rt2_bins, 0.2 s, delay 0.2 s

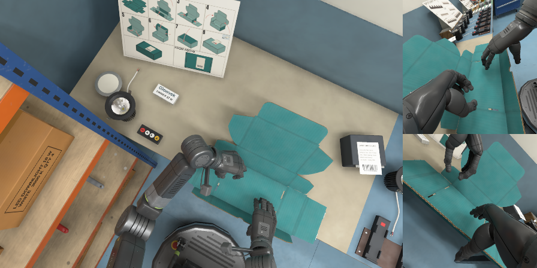R 391 5 813, 8 2 -100, 98 20 9, 96, tips 15 -11 123, 21 104 125, 4 104 125, -13 105 122, -28 103 103. L 469 147 863, -20 -11 -97, -53 85 1, 26, tips 15 -29 123, 21 -68 125, 4 -71 125, -12 -70 122, -28 -73 109. Base. Camera 367 205 1762, 20 10 -97, 48 -88 1

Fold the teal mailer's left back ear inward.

0 129 128 124 127 134 128 1 128 128 128 128 128 128 128 129 128 128 128 128 128 128 128 132 142 132 123 140 154 213 128 123 127 128 132 127 128 130 127 128 129 128 128 129 128 128 128 128
